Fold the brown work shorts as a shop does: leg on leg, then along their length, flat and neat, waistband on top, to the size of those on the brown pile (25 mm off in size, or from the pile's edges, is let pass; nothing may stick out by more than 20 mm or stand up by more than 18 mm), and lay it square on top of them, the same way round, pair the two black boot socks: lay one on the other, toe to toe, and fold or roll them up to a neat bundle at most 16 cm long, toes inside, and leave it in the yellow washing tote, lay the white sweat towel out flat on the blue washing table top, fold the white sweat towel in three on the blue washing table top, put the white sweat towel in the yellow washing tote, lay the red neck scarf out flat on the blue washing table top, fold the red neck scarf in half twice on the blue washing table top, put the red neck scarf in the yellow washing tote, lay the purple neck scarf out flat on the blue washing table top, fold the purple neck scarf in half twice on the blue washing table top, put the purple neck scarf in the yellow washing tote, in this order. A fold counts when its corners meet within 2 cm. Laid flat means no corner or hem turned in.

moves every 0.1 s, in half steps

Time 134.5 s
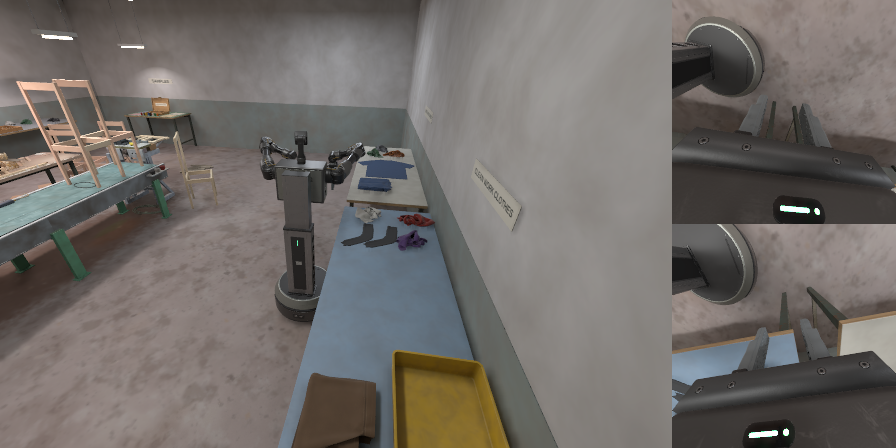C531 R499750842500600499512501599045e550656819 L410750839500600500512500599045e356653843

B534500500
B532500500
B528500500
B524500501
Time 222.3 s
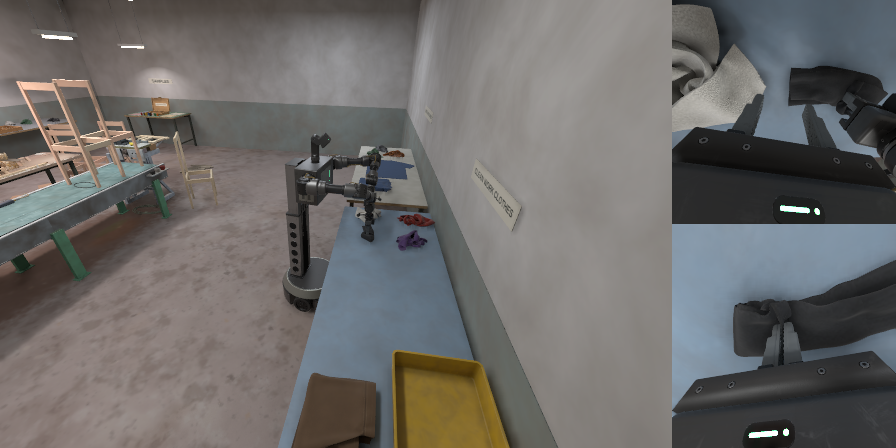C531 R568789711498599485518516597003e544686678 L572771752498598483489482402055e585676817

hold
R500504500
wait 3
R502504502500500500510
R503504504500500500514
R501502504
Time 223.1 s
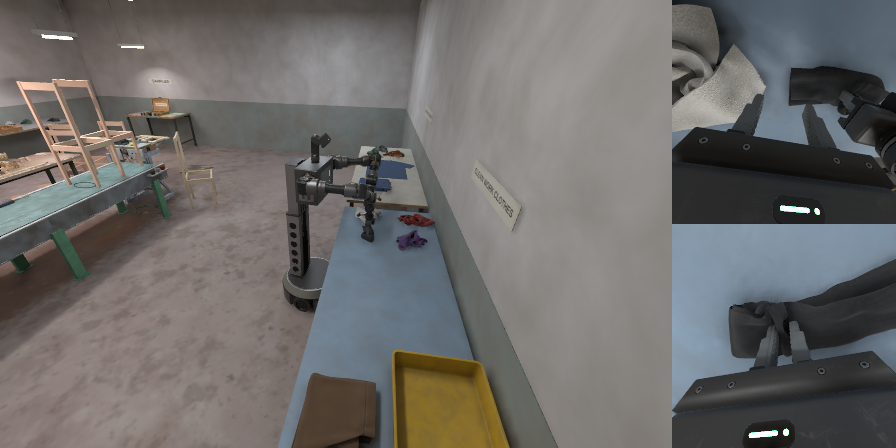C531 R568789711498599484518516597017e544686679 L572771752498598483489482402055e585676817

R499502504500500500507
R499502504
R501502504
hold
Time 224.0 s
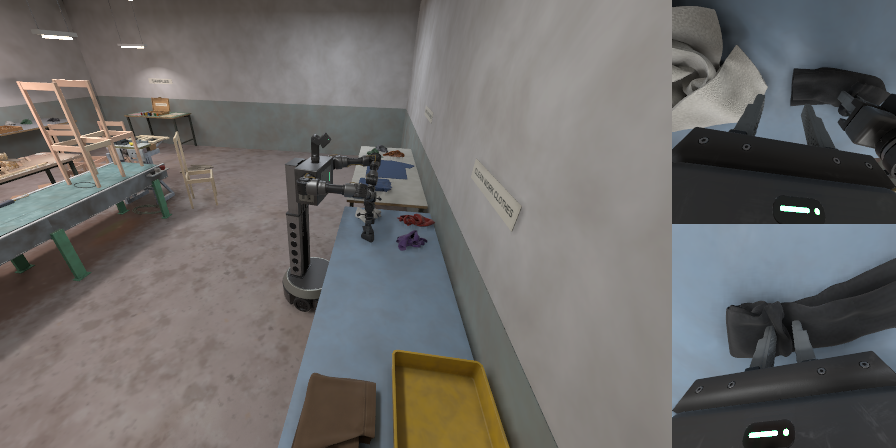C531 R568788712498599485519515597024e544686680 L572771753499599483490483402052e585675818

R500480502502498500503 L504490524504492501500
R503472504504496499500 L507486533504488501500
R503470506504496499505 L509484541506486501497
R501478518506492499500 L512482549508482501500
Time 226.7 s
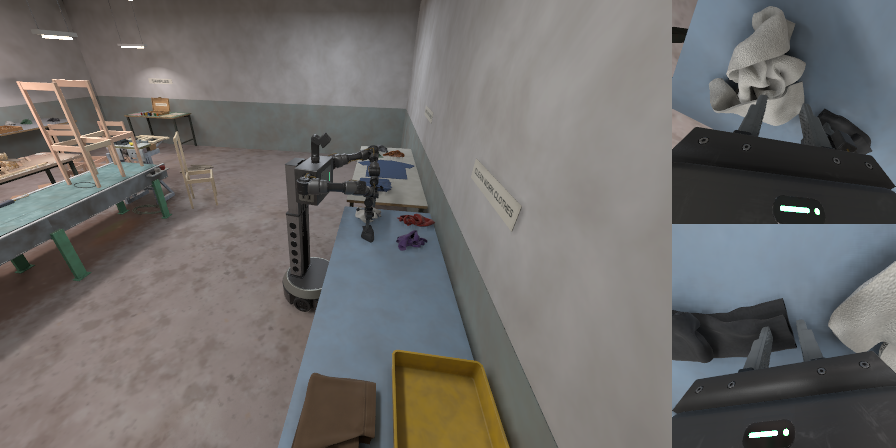C531 R571790742500600494496506600035e545689701 L582760779501600499532499405046e582664834

R500506500
R500506498
R500506498
R500506498
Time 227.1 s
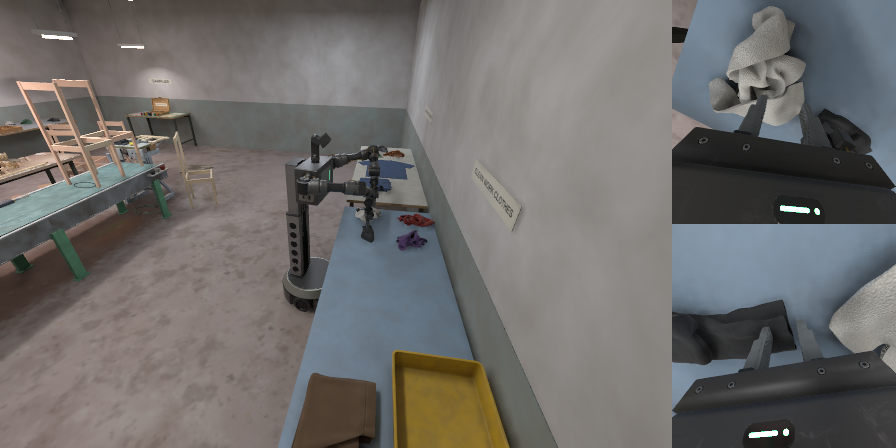C531 R571791742500600493496507600035e545690701 L582760779501600499532499405046e582664834

R500506498
R500506498
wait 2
R500506498500500500494
R499506496498500498500
R499506492498500498490
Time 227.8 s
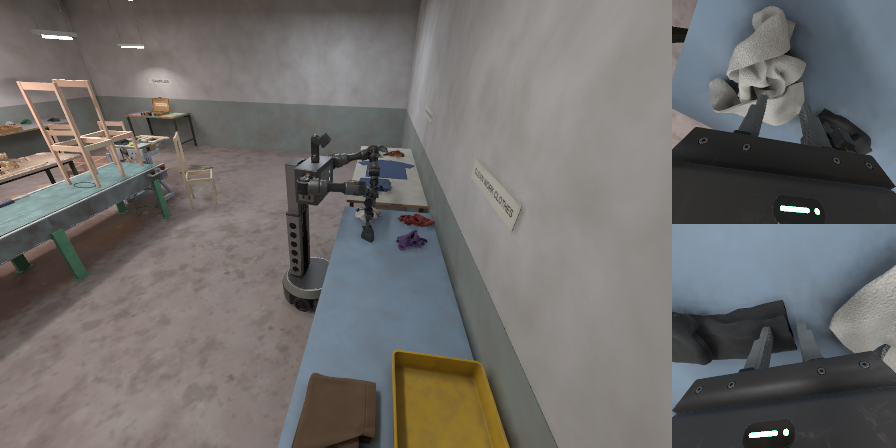C531 R571791742500600492497508600029e545690702 L582760779501600499532499405046e582664834

R499504494498500500500
R501504494496500501494
R501506494
R499506494496500499495
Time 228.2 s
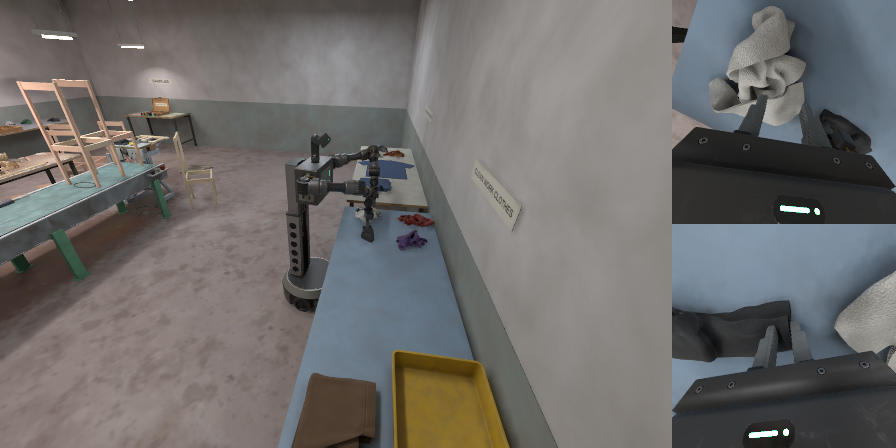C531 R571791741500599490496510599020e544690703 L582760779501600499532499405046e582664834

R501504492494500499500
R501504494492500499494
R501506494490500500500 L502500500
R499506494490500500497
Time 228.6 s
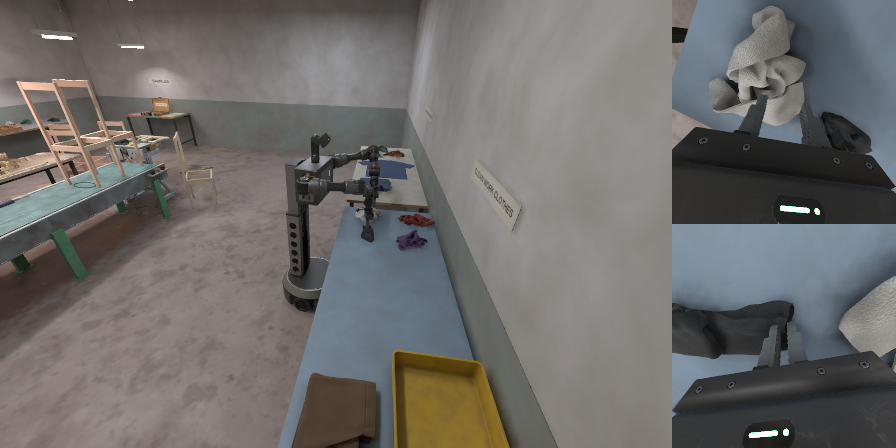C531 R571791739501599484497516599011e544690706 L582760779501600499532499405046e582664834

R499504492
hold
hold
hold
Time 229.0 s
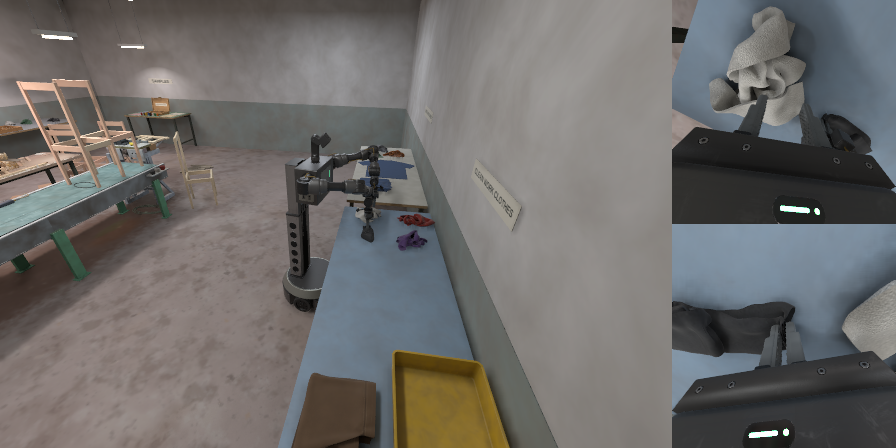C531 R571791739501598482497518598008e544690708 L582760779501600499532499405046e582664834

hold
hold
hold
hold
hold
hold
hold
R500506498
hold
hold
hold
hold
hold
hold
R500504498
hold
R500506498
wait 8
R500504498
hold
R500506498
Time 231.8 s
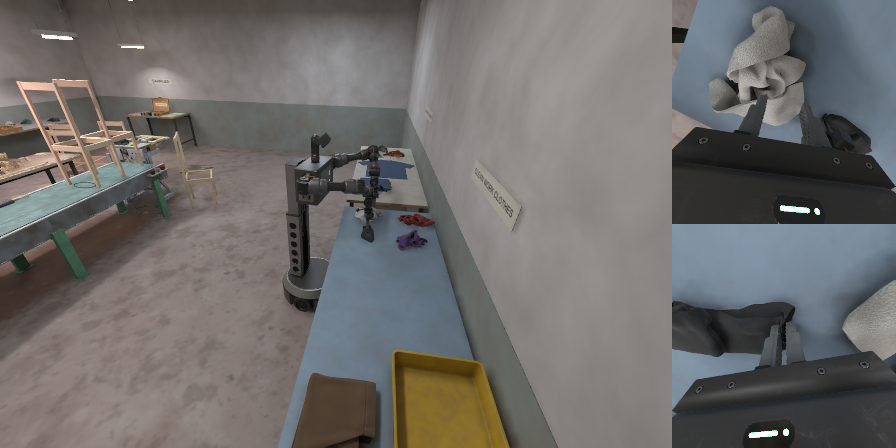C531 R571791739501598482497518598008e544690708 L582760779501600499532499405046e582664834

hold
hold
hold
hold
hold
hold
hold
hold
hold
hold
R500504498
hold
R500506498
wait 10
R500502498
R500500498
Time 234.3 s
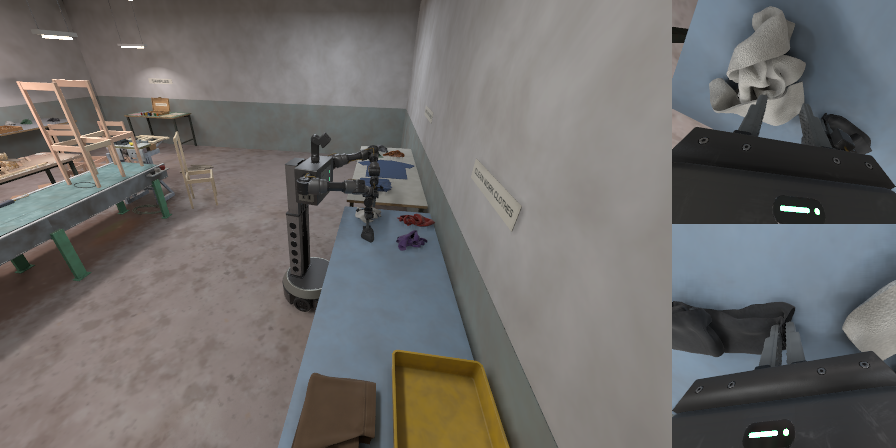C531 R571791739501598482497518598008e544690707 L582760779501600499532499405046e582664834

R500494498
R499488496502502502500
R499482494504502501500
R499476492506502501495
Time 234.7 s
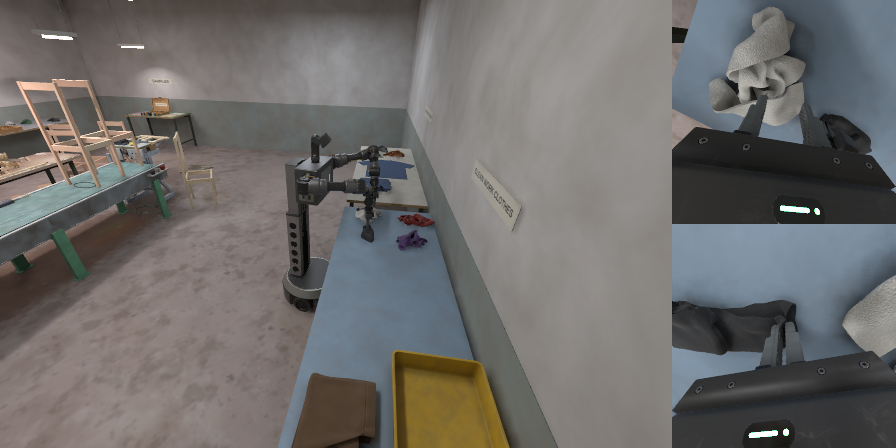C531 R571789738500599483497517599007e544688705 L582760779501600499532499405046e582664834

R498472488508502501500
R497470484510504500500
R497470478512504500500
R498470474516504499500
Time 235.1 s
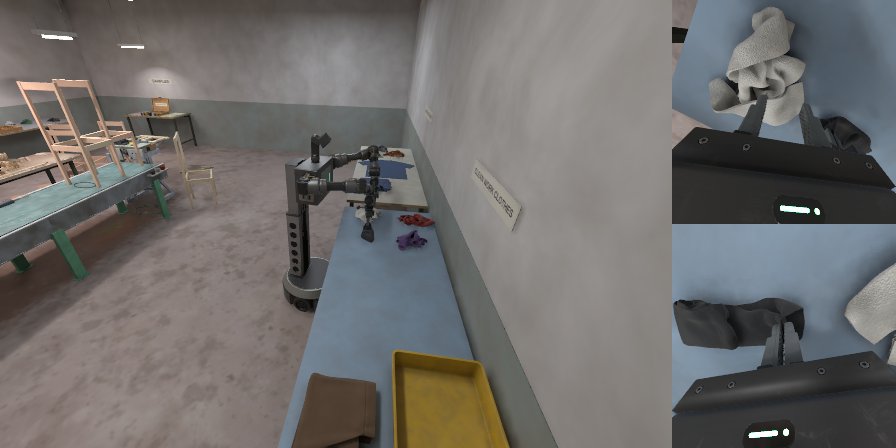C531 R570783735500599490500510599004e545683695 L582760779501600499532499405046e582664834

R497474470518504501500
R497478468518504501500
R495480466520504501500
R495482466524506498500
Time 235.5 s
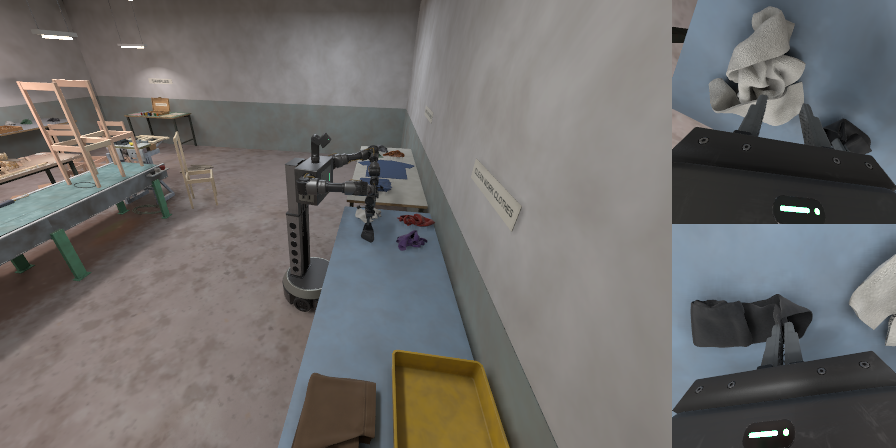C531 R569778729500600503502497600004e544681678 L582760779501600499532499405046e582664834

R494486464526506498500
R496490464526506500500
R496494462526506500500
R496498464526506498500
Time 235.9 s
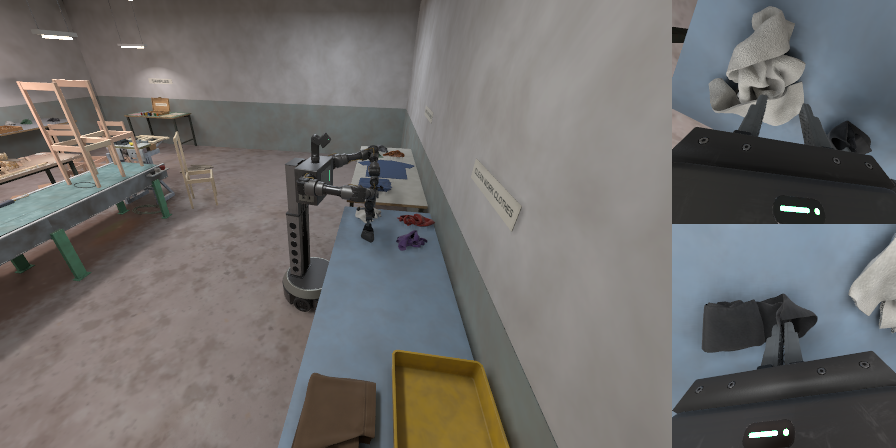C531 R569775721502598521506479598004e539682658 L582760779501600499532499405046e582664834

R494502464528506498500
R494502464528506498500
R496504464530506497500
R497506466530506497500
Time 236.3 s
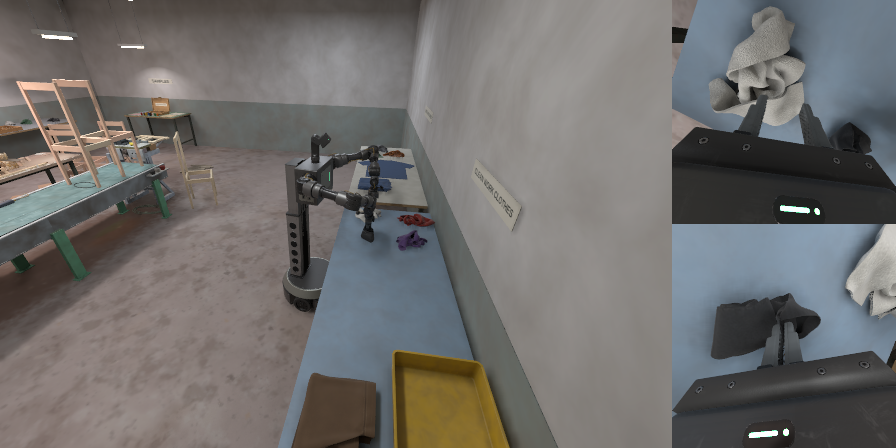C531 R568776714505592540510460591004e530688641 L582760779501600499532499405046e582664834

R495512466528506498500
R495514470524504498500
R499516478520502499500
R499516482518502497500
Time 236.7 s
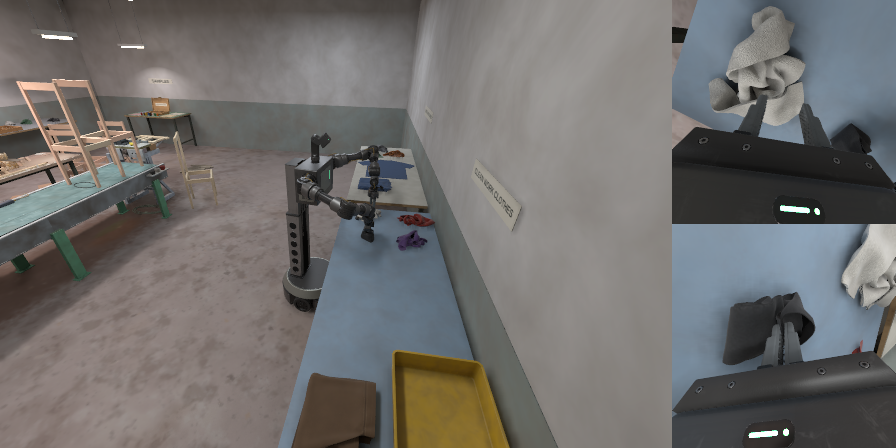C531 R567779708507583555512445582004e521696629 L582760779501600499532499405046e582664834

R498512486514504498500
R498510488512502498500
R499508492508502499500
hold
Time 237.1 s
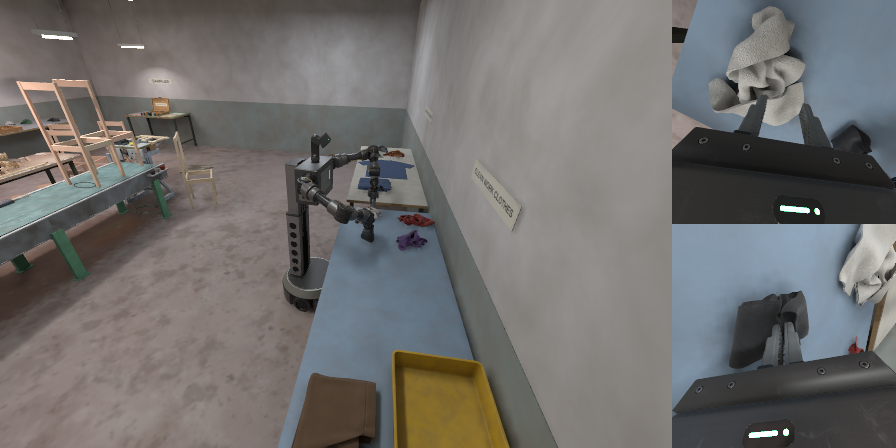C531 R567781705510578562512438577004e516700626 L582760779501600499532499405046e582664834

R500502500502500500500
hold
R498500500
hold
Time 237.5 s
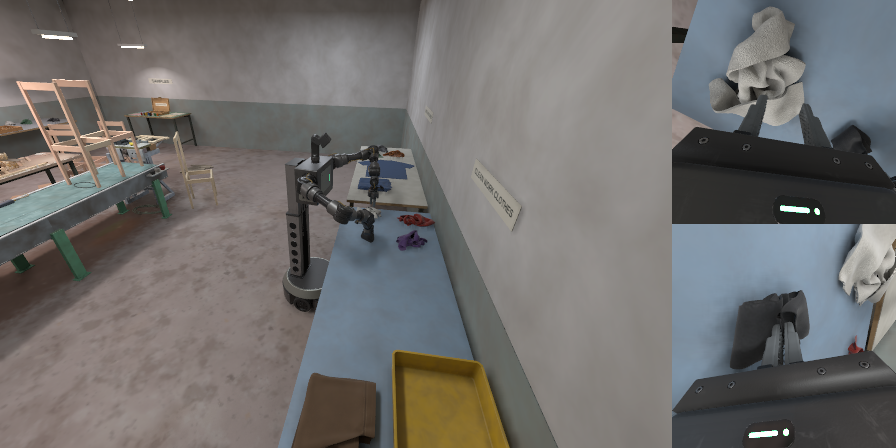C531 R567781705510578562512437577004e516700625 L582760779501600499532499405046e582664834

hold
hold
R500502500
R502504498502500500500
R501510494504500499500
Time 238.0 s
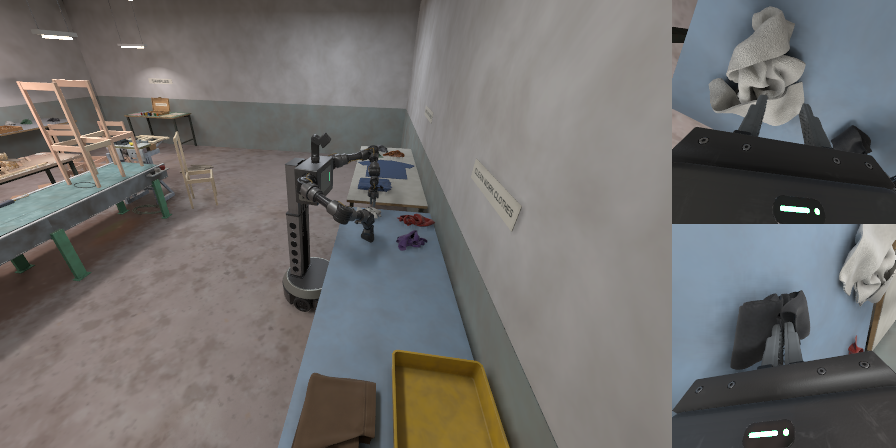C531 R567782705510578562512437577004e516701625 L582760779501600499532499405046e582664834

R501514492506500499500
R501518492508500499500
R501520492510500498500e491514495
R499520492510500498500
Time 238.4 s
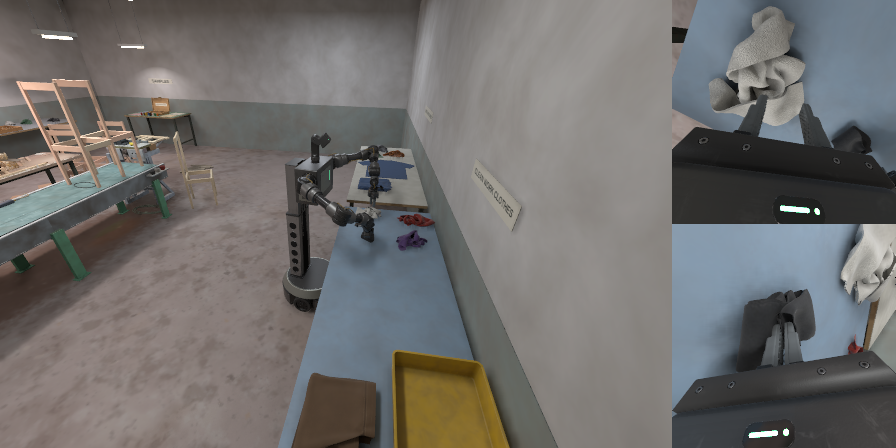C531 R567785703510574566511433573004e514704625 L582760779501600499532499405046e582664834

R501516492508502499500
R499512494
R499510496502500500500
hold
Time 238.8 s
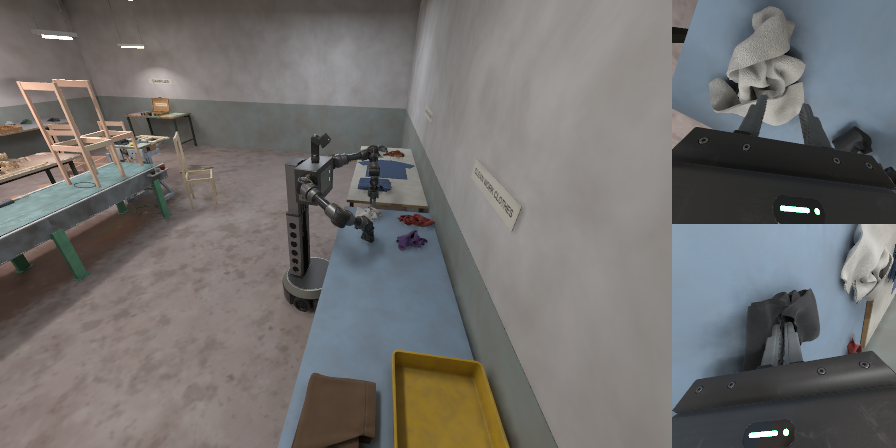C531 R567787703511571570511429570004e512706624 L582760779501600499532499405046e582664834

hold
hold
R500502500498500500510
R500500502498500500518
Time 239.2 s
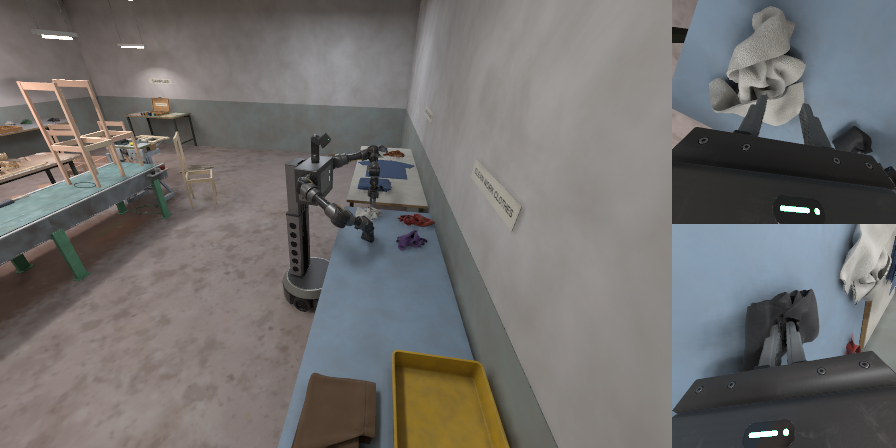C531 R567787703511570570511429569015e512706624 L582760779501600499532499405046e582664834

R501498506
R501502504498502500504
R501502504
R500502502
